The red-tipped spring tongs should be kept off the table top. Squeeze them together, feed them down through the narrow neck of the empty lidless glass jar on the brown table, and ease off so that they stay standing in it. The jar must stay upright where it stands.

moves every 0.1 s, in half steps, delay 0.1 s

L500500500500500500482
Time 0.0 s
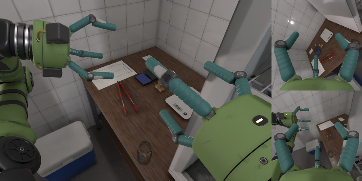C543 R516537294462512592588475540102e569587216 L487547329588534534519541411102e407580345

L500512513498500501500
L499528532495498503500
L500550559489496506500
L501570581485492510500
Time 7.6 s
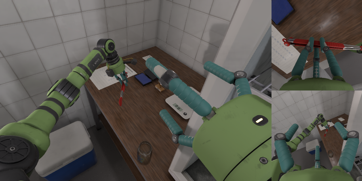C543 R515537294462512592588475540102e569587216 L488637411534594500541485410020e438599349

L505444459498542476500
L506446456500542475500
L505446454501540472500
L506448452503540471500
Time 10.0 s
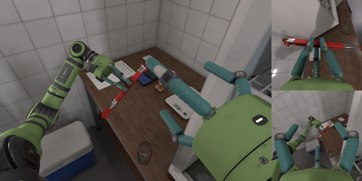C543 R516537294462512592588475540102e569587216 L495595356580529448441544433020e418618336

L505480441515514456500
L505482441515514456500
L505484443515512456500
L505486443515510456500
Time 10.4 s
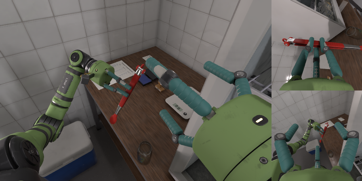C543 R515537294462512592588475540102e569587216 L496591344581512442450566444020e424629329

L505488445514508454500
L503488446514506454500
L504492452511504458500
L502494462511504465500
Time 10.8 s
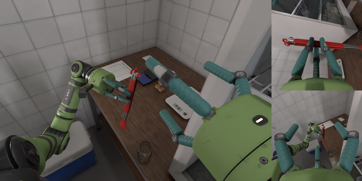C543 R515537294462512592588475540102e569587216 L496589336580498440465580451020e428636322

L502496474507502476500
hold
hold
hold
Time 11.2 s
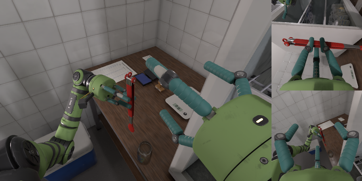C543 R516537294462512592588475540102e569587216 L497589331578488438478587456020e432640317

hold
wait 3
L518500483502500504500
L538498466503500505500
L562498446508500511500
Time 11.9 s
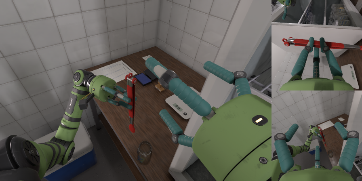C543 R515537294462512592588475540102e569587216 L498589330578489438478587456020e432640317

L575500437514500517500
L579504432519500524500
L576508434523500526500
L565514444520500525500e524480532
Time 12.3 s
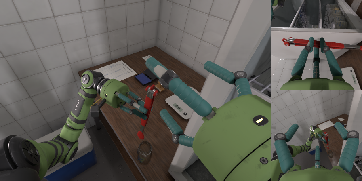C543 R516537294462512592588475540102e569587216 L512589318578504437467588465020e436639320

L553520455518500520500
L534526470
L517528484
L506530494501498502500
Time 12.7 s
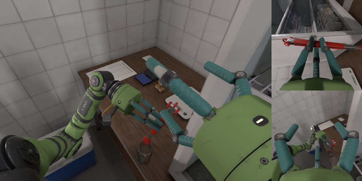C543 R516537294462512592588475540102e569587216 L519592313577516438459587471020e439637322

L502528499
L504522495
L508516494500500500500
L500516500498500496500
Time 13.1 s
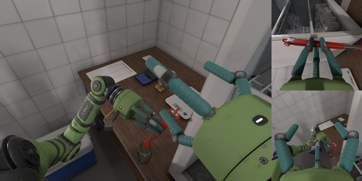C543 R515537294462512592588475540102e569587216 L519597312577516439459587471020e437639319

L490520510494500492500
L475528520488500486500
L463536529482500480500
L458548532480500475500
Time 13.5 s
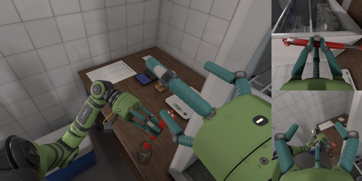C543 R515537294462512592588475540102e569587216 L517600314578509438464587468020e436642315

L459558529480500475500
L464570522483500477500
L473576512487500484500
L481572503493500490500
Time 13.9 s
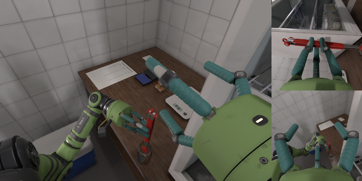C543 R515537294462512592588475540102e569587216 L511610318578492438476587458020e432647304

L490562498
L496548497
L499534498
L500520500
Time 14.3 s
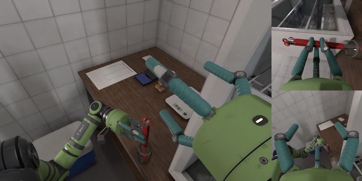C543 R515537294462512592588475540102e569587216 L509620318578487438479587456020e430649297

hold
hold
hold
L500500500500500500540
L500500500500500500540
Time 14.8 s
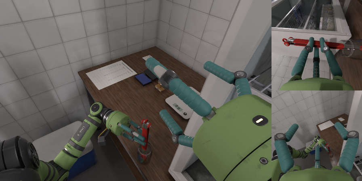C543 R515537294462512592588475540102e569587216 L509622318578488438479587456020e430649296

L500500500500500500540
hold
hold
hold
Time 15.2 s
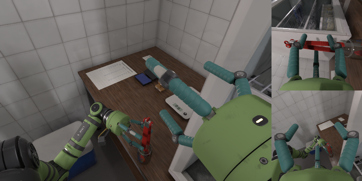C543 R515537294462512592588475540102e569587216 L509622318578488438479587456063e430649296

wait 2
L484502513
L465504528
L440506548
L420504563
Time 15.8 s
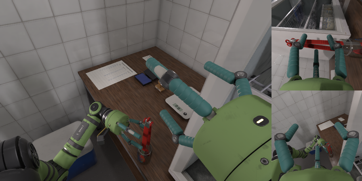C543 R516537293462512592588475540102e569587216 L507622320578488438479587456063e429648297

L408502574e444470548
L405498576e430460556
L413496567e429454554
L430496556e447462545
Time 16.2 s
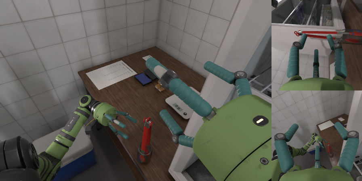C543 R516537294462512592588475540102e569588216 L493623331578488438479587456063e420644304

L457496534
L480498518
hold
hold
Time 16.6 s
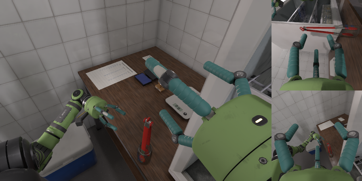C543 R515537294462512592588475540102e569588216 L484622338578488438479587456063e414639309

hold
hold
hold
hold
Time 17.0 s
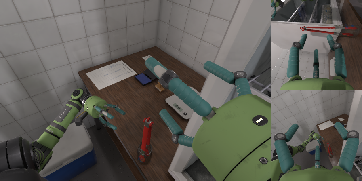C543 R515537294462512592588475540102e569587216 L484622339578488438479587456063e413639310

hold
hold
hold
hold
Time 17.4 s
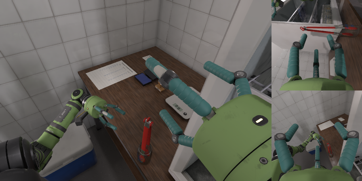C543 R515537294462512592588475540102e569587216 L484622339578488438479587456063e414639310

done
